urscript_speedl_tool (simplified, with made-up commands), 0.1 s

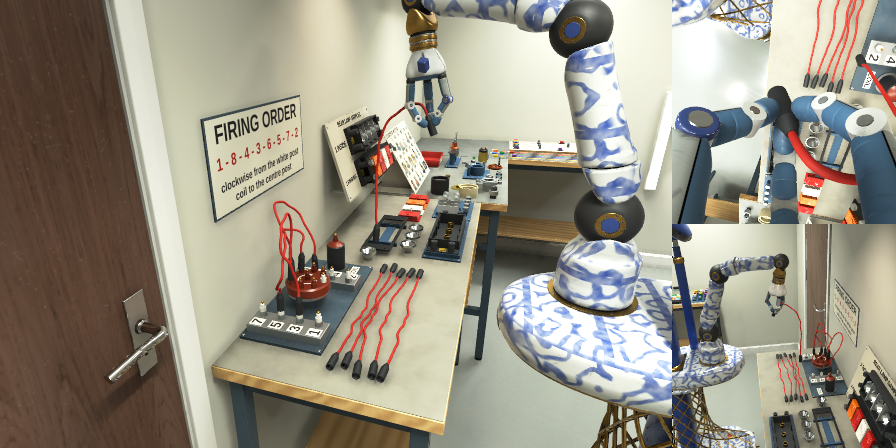R 207 156 1000, 12 99 -11, -72 17 67, 10, tips 0 -12 145, 12 7 145, -10 7 146. Base. Camera 623, -1 37 93, 100 3 0

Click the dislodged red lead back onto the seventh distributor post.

speedl(in_tool([-0.003, -0.005, 0.079, 0.06, 0.11, 0.73]), a=5)
rq_move(205)
set_thumb([0.000, 0.000, 0.000])
set_index([0.000, 0.000, 0.000])
set_middle([0.000, 0.000, 0.000])
set_base([0.000, 0.000, 0.00])
